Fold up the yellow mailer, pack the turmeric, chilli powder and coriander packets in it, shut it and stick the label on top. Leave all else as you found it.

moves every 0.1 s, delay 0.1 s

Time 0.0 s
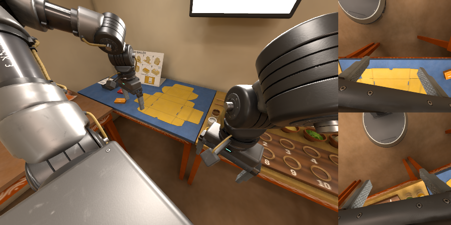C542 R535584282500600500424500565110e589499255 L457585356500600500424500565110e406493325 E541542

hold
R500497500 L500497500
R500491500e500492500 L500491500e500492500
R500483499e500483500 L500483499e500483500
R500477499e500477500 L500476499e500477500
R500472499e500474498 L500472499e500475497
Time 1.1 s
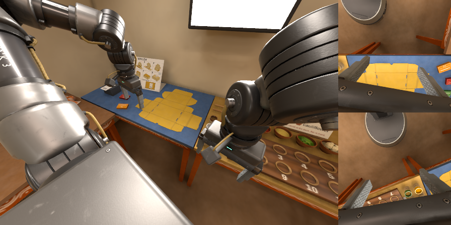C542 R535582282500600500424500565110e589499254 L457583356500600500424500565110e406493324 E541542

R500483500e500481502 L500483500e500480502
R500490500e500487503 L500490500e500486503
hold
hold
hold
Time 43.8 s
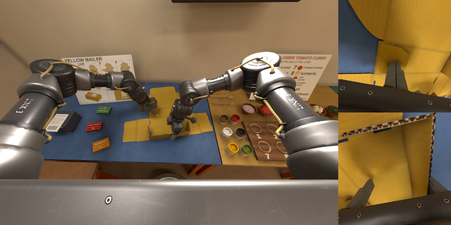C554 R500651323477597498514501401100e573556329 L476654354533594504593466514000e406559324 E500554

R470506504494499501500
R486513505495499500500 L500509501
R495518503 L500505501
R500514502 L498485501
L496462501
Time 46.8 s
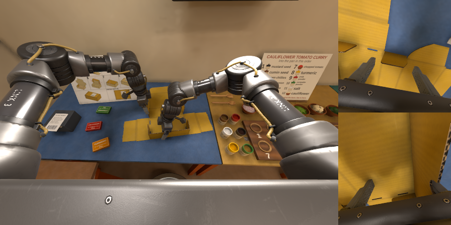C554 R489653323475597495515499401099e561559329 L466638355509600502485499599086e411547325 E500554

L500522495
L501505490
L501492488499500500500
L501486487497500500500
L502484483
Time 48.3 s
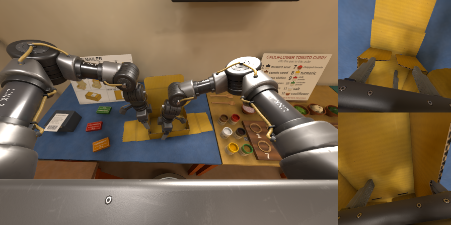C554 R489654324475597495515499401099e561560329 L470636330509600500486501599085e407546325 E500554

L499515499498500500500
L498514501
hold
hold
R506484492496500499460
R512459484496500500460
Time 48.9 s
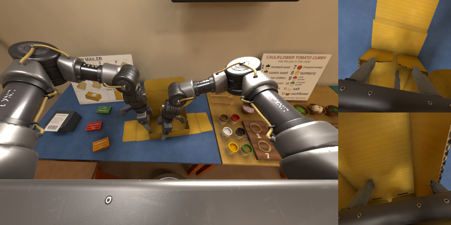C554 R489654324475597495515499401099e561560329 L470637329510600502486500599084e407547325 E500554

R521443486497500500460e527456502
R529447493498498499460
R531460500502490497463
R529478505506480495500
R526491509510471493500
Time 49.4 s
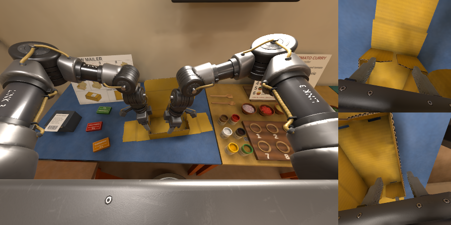C554 R500632318476597493520498402049e573542329 L470637329510600502486499599084e407547325 E500554

R523498511512466491500
R523502512513464490500
R522503512513463490500e493483498
R523502514514463491500e495485497
R522502514514463491500e497486497
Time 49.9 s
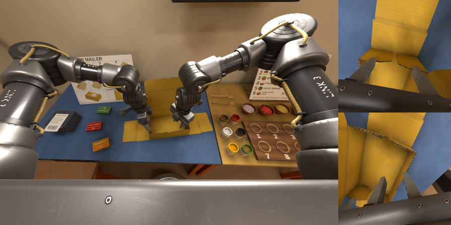C554 R513629322491599505572510431039e572532328 L470637328510599502486499599084e407547324 E500554

R521502514514463491500
R520502513514463490500
R518503513514463490500
R515508514513465491500
R511522517508477494500
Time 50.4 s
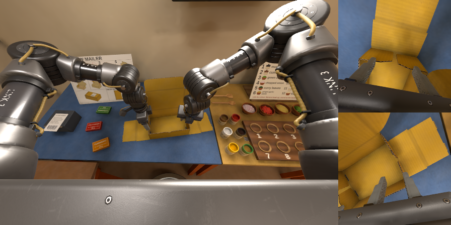C554 R523629328497596527600505493039e572528327 L470637328510600502486499599084e407546324 E500554

R506538519503490498500e509533505
R502548521
R499549520500500500500
R498540516
R498527511
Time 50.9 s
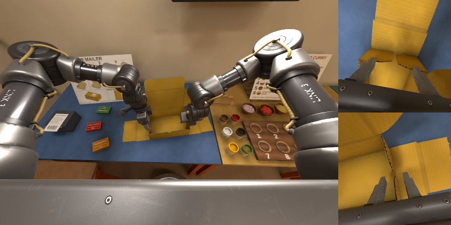C554 R526647336495594534599500514039e576544329 L470637328510600502486499599084e407546324 E500554

R498518507
R499515504
R499511503
hold
hold
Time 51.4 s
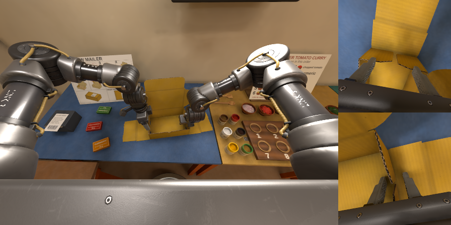C554 R526654339495594534599500514039e577551330 L470637329510599502486500599084e407547325 E500554

R499511503499500500462
hold
hold
hold
hold
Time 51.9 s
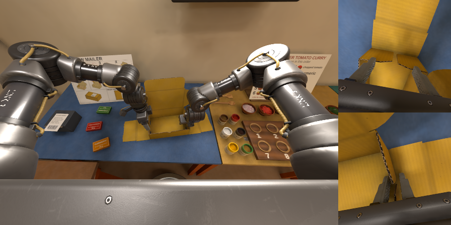C554 R526654339495594534599500515009e577551330 L470637329510599502486500599084e407547325 E500554

hold
hold
hold
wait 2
L498503502497500501460
L497492502497501501460
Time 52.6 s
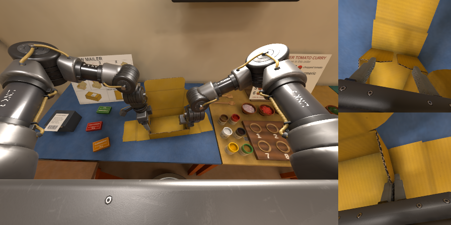C554 R526654339495594534599500514003e576551330 L470637329510599502486500599084e407547325 E500554

L491480503498506500460
L483474502499514501460
L474483502499526502460
L468496502500535502460e479487490
L463503503500540502460
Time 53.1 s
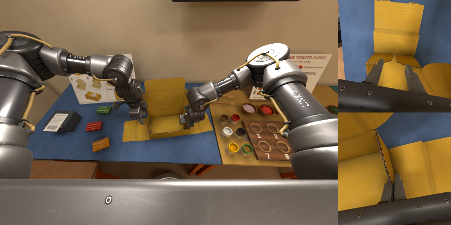C554 R526654338495594534599500514003e576550329 L463628328508600498506501600041e402539322 E500554

L460504502500542503473
L459503502500542503500
L460503502501542503500
L462504503501542503500e479493488
L466505503501541503500
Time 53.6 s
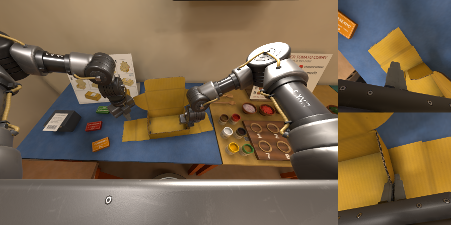C554 R526653338495594534599500514003e576550329 L443628328501600496571502570000e389536315 E500554

R500511503500500502500 L471507504501540503500
R500511503499500504500 L475513503500536503500
R500511503499500506500 L478527503500523502500
R500510504499500506500 L481541502
L489551502e496531501
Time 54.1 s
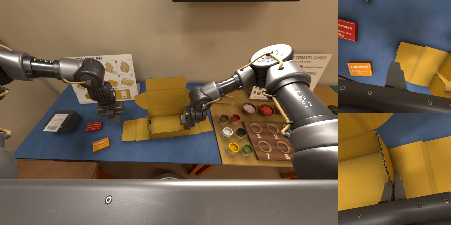C554 R526654338490594533599505514003e582551328 L427637328495600499599505514000e381541311 E500554

L496551503
L505534503
L512514503
R500511503500500499500 L512499504
R500511503500500497500 L510493504500500499500
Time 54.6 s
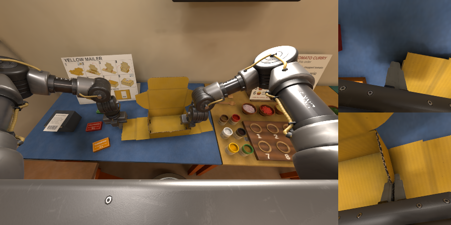C554 R526654338489594533599506514003e583552328 L427653328495600499599506515000e384550313 E500554

R500511503500500496500 L516484505500500496500
R499511503500500497500 L522477505501500493500
L527476506502500488500
L530481506502500485500
L532491506502501483500
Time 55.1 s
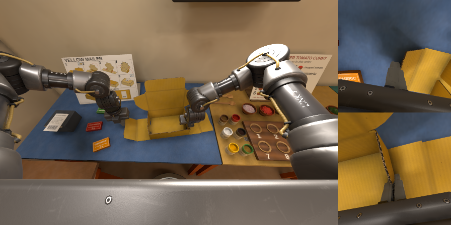C554 R526654338495594534599500514003e576551329 L434645329503600501599497515000e382546312 E500554

L531502506501501484500
L521518505501500489500e497517498
L510527504501500496500
L506515503503500502500
L507493503507500506500
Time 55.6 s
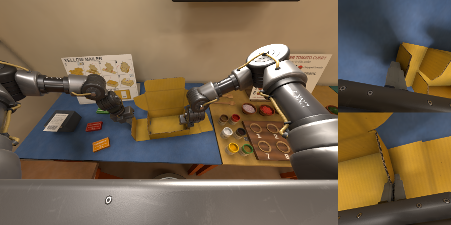C554 R526654338495594534599500514003e577551329 L445647331523597503596477514000e379551310 E500554

L514478504510499510500
L520474504512499512500
L524475505513498512500
R500511503500500500500 L525479505513498512500
L525485505511498511500
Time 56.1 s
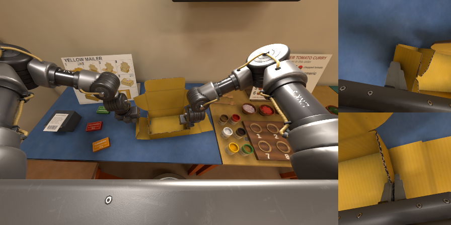C554 R526654338495594534599500514003e577551329 L452639332506598521599491513000e394543319 E500554

L526489505511498509500e571476518
L524492505510498507500e572475511
L523495505509498506500e566477506
L521498504507499504500e557482501
L519500504505499502500
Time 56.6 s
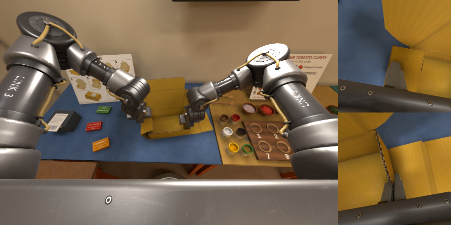C554 R526654338495594534599500514003e576551329 L464633333491591540599503516000e427532327 E500554

L512501503
hold
hold
L500501502
hold
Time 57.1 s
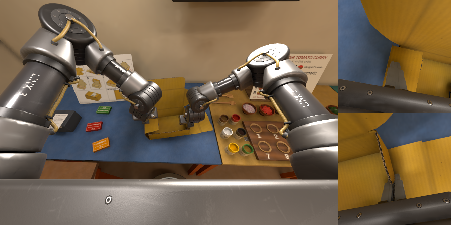C554 R526654338495594534599500514003e577550329 L469632334489589544598504517000e439530327 E500554

L498502501500501496540
L494503500501502488540
L491505499502502483540
L492505499502501484540
L496507500501501489533
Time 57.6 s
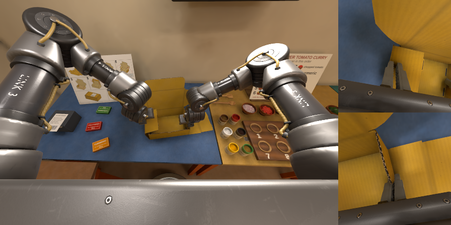C554 R526654338495594534599500514003e576550329 L467632334502589546598490515014e425532326 E500554

L502510502
L509512503499500502500
L517512504498500509500
L519513505497500513500
L514515504497500514500
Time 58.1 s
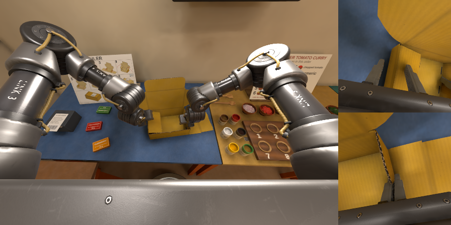C554 R526654338496594534599500514003e577551329 L470636334506588547598485514047e424537327 E500554

L504517503498500510500
L498518502499500505500
L494518502e504511501
L492519501e499512501
L492519501e496516502
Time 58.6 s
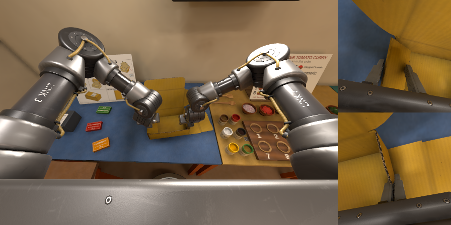C554 R526654338495594534599500514003e576551329 L472644334494589545599499514048e438541328 E500554

L494518501e495516501
L496517502
L497517502
L497518502
L496517503
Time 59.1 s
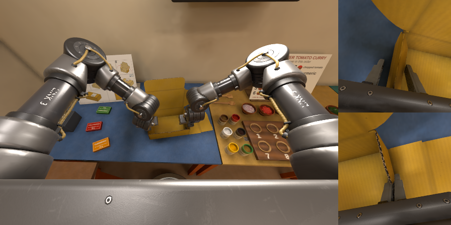C554 R526654339495594534599500514003e576551329 L470650334494590543599499514048e434547329 E500554

hold
hold
hold
hold
hold
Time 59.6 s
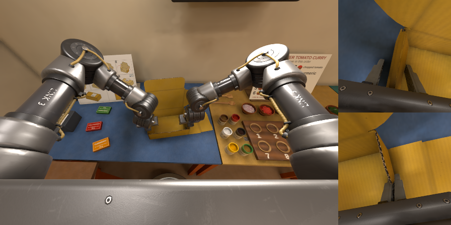C554 R526654339495594534599500514003e576551329 L470652333495592540599499515048e433548329 E500554

hold
hold
hold
L495509505505501501460
L495509505505501501460
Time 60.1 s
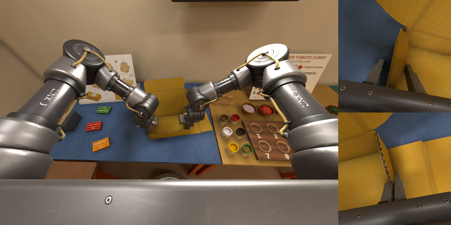C554 R526654338495594534599500514003e576551329 L470652333494591540599500515048e434548329 E500554

L495509505506501501460
L495509505505501501465
L493510505505500501500
hold
hold
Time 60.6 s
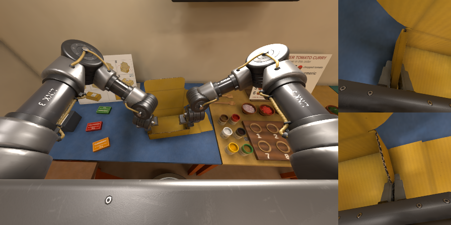C554 R526654339495594534599500514003e576551329 L470652333495591540599498515013e432548329 E500554

hold
hold
hold
L498512505505500502508
L498513505
L498515505
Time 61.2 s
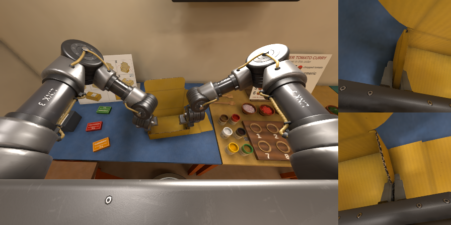C554 R526654339495594534599500514003e576551329 L470652333495591540599499515009e433548329 E500554

L498517505
L498518505
L498519505
hold
L498519506
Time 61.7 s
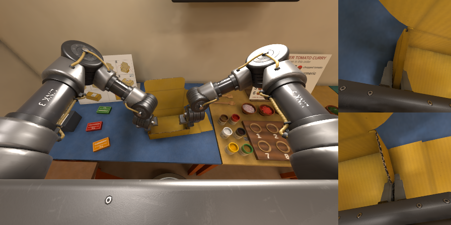C554 R526654339495594534599500514003e576551329 L470652333495592540599499515010e432549329 E500554

hold
hold
hold
R500511503500500500510 L498513506507500501490
R500510503500500500507 L498507507
R500505503 L498506507
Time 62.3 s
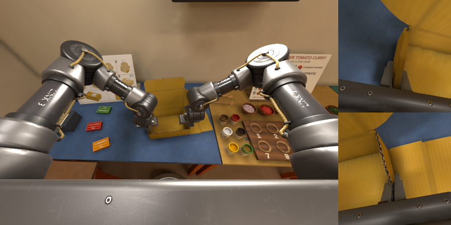C554 R526654338495594534599500514007e576551329 L469653333495592538599499515009e432549329 E500554

R499497501499500501500e499492500
R500475493
R503454485
R511446485499500499500
R522453492496500498500
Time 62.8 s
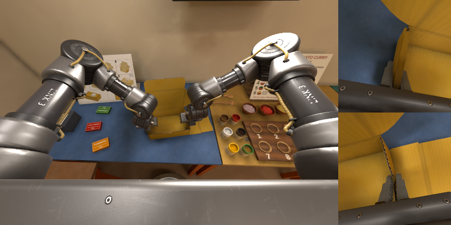C554 R527644335495594534599501514010e577541328 L469652332495592539599499514009e432548328 E500554

R538471506491501497500
R551489519487501497500e555485483
R558499525486501497500
R559500526486500496500
R556504524485500495500 L498508507507499499500
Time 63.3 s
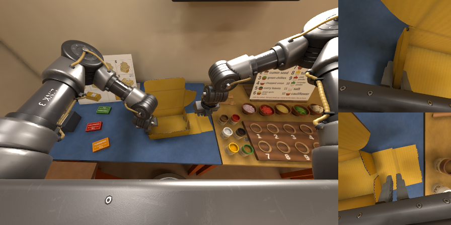C554 R547631338499598519599498514010e597529321 L469652332495592539599500514009e432549328 E500554

R552510523485500495500 L497508507507499497500e496514500
R539526518490500497500e512524499 L497508507507499496500e490518499
R524540513e508535502 L497507507508499496500e490520498
R512551506e500539505
R502549503e497539505
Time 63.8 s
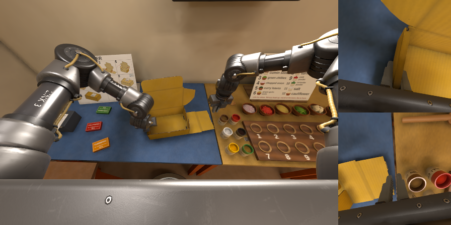C554 R569640348505600500599495515010e608537318 L469652332500592540599494514009e426551328 E500554

R492533501e495529505
R488513500e496516504
R489499500 L498508507506499502500
R491494499 L498508507506499504500
R486485499500500503500 L498508507506499506500
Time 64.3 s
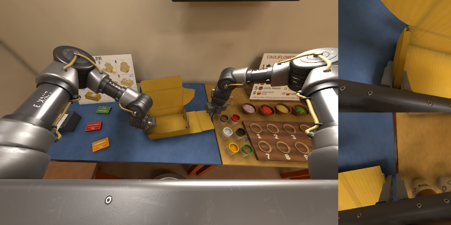C554 R568653348506600501599494514008e605549320 L469652332500592540599494514009e425552328 E500554

R479477498499500507500 L499507507507499505500
R472476497498499512500 L498507507508499503500
R468480496498499515500
R467491496497500517500
R469503496497500516500 L498508507507500501500
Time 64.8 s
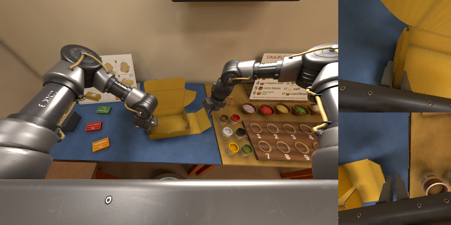C554 R559643347492600499599508515009e609544318 L469652332494592539599500514009e430551328 E500554

R479519498498500510500
R490527500500500504500 L498507507
R493517500504500499500
R491505499508500496500
R486485501512501493500
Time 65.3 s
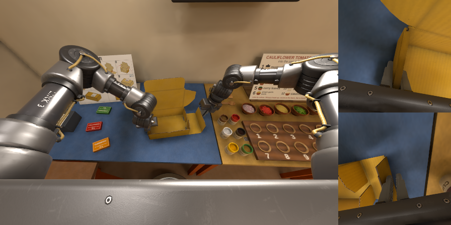C554 R550647346478597499596522515009e611551318 L469653333495592539599499514009e429552329 E500554

R482473499515501492500e483475508
R476473498516502492500e474476512
R475477498516502492500
R475483498514502493500
R476489498513502494500
